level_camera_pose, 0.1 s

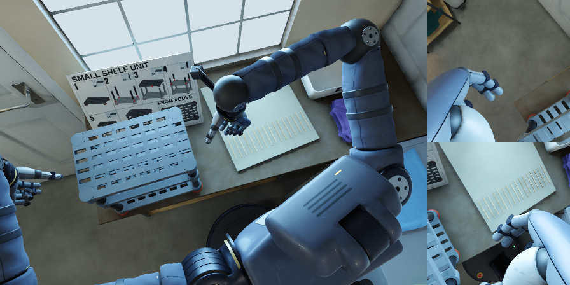R 9 731 286, -38 84 -38, 58 54 61, 58, tips 15 10 125, 24 83 125, 6 83 126, -10 40 66, -21 39 59. L -434 730 151, 46 88 13, 84 -48 25, 72, tips 15 -3 124, 24 -90 125, 6 -91 125, -10 -40 66, -22 -39 60. Base. Camera 1976, 0 94 34, 100 0 0
R502683321462584462558554561058t500500500i500500500m500500500r500500500l500500500 L392682288546588513584452525072t500500500i500500500m500500500r500500500l500500500 B500500500

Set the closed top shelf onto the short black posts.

R504682322462584461558554561058 L390682287546588512584452525073m500499500r500500499
